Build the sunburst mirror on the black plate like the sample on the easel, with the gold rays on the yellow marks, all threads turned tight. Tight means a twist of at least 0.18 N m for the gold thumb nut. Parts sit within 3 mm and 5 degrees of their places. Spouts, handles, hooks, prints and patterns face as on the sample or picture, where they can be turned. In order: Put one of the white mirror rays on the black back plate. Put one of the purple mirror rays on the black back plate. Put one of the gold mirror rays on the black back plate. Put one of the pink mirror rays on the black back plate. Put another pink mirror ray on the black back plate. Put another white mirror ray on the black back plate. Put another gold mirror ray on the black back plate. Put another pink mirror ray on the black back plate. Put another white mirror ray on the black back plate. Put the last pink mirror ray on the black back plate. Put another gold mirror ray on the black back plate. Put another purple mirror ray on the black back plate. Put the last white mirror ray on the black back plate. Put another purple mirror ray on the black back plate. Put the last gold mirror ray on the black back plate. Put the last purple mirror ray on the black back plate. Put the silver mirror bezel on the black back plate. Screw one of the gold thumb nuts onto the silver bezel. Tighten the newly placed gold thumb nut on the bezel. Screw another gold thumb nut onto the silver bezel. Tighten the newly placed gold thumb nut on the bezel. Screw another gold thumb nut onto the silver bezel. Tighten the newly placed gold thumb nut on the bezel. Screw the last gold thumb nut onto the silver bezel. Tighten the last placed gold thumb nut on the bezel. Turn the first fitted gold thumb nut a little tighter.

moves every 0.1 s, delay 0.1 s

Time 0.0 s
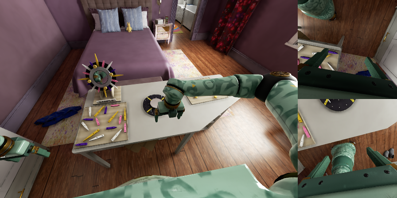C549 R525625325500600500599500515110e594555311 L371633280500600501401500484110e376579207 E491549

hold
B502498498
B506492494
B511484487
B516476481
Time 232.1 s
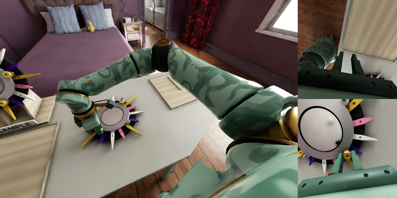C546 R445607308500600500547500412024e512536331 L405579243500600499463501593024e378541178 E463546

hold
hold
R501504499500525500500
R501504499500549500500
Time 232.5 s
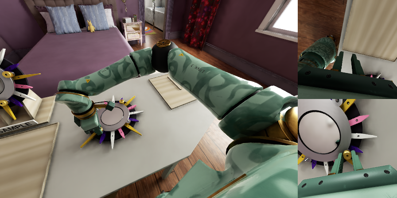C546 R445607308500600500531500405024e512537331 L405579243500600499463501593024e378541178 E463546

R501504499500558500500e503517502
R501504499500559501500
R501504499500560501500
R501504499500556500500
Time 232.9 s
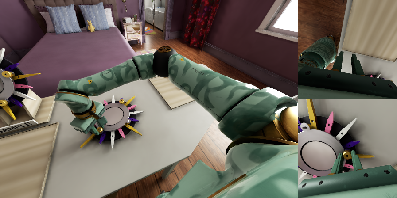C546 R446607308500600500447500415024e513542332 L405579243500600499463501593024e378541178 E463546

R501504499500535500500
R501504499500513500500
hold
hold
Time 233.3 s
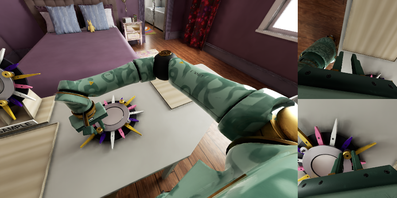C546 R446607308500600501424500435024e513544332 L405579243500600499463501593024e378541178 E463546

R501504499499524500500
R500504499499547500500
R500504499499555500500
R500504499499552501500
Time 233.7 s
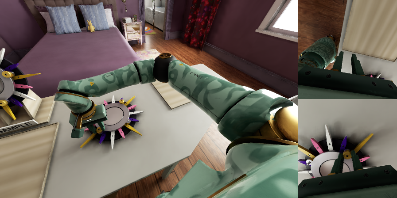C546 R446607308500600501401500484024e514547332 L405579243500600499463501593024e378541178 E463546

R500504499499534501500
hold
hold
R500503499500502500490
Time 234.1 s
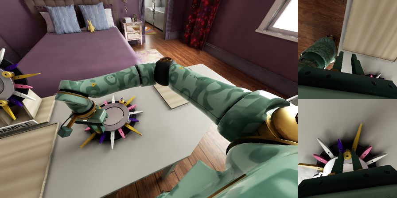C546 R446607308499600500401499512023e514549332 L405579243500600499463501593024e378541178 E463546

hold
R500503499500504500500
R500503499500515500500
R500503500500527500500
R500503500500532500500
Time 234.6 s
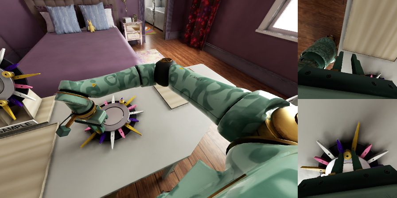C546 R446607308499600500405499530023e514551332 L405579243500600499463501593024e378541178 E463546

R500503499499531500500
R500503499499521500500
hold
hold
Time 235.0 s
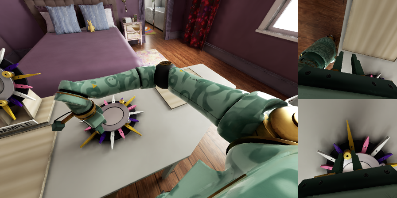C546 R446607308500600500416499554023e514552331 L405579243500600499463501593024e378541178 E463546

R501503500500504500500
hold
hold
R501503499499503500513
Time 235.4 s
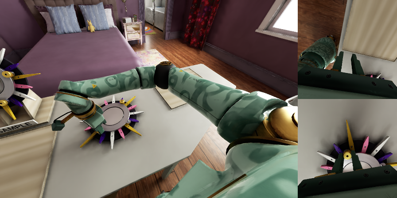C546 R446607308499600501417499555023e514553331 L405579243500600499463501593024e378541178 E463546

hold
R500503500500502500500
R500500500
R500498499
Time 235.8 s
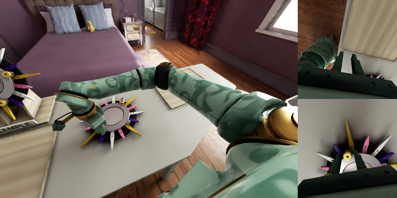C546 R446608308500600500418500557036e514553331 L405579243500600499463501593024e378541178 E463546

R500494500
R502488500
R507480503500496500500
R514474507500491500500
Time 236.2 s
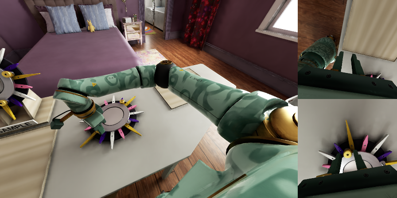C546 R447603308500600500417500555036e516550332 L405579243500600499463501593024e378541178 E463546

R527480513500484500500
R540489518500479499500
R551495523500477499500
R557499526500476499500
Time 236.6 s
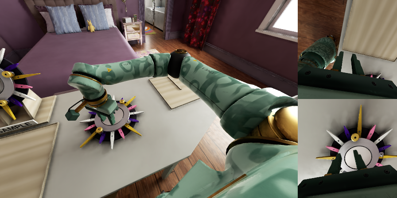C546 R463597316500600501404499529036e532544339 L405579243500600499463501593024e378541178 E463546

R560500528499475500500
R560500528499475499500
R560500528500476499500
R560500528500476499500
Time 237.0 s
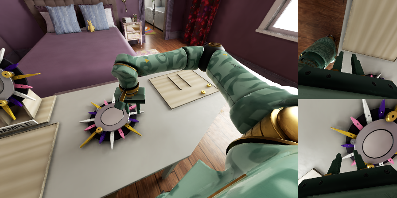C546 R489597328499600500400499492036e560541342 L405579243500600499463501593024e378541178 E463546

R560500528500475499500
R560500528500475499500
R560500528500475499500
R560500528500475500500
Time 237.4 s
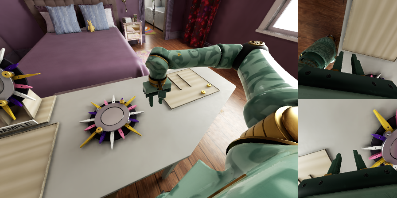C546 R514597341500600500410500456036e587538334 L405579243500600499463501593024e378541178 E463546

R560500528500476500500
R560500528501476499500
R559500528501476499500
R560500529500475499500
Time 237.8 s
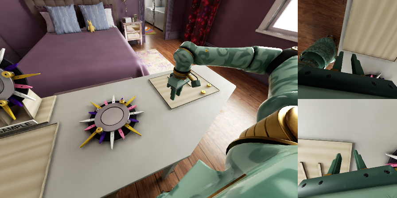C546 R540597353499600500432499427036e605538321 L405579243500600499463501593024e378541178 E463546

R560501529500475499500
R560502529501476499500
R560505529501476499500
R558509528500476499500
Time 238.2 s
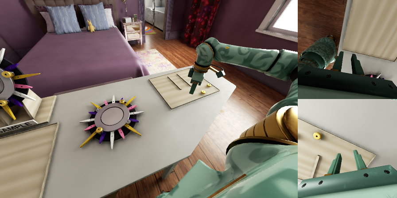C546 R566598366499600500463500407036e614539311 L405579243500600499463501593024e378541178 E463546

R551512524500476499500
R543513520501477499500
R530511514501482499500
R518507509500488500500
